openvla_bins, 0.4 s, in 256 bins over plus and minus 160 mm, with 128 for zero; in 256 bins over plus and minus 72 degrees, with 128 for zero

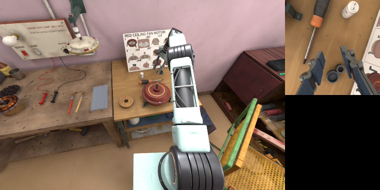R 115 -207 917, -30 58 76, -71 -67 23, 37. Base. Camera 668, 0 -62 -78

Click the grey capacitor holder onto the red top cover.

145 119 145 115 140 190 68 128 128 128
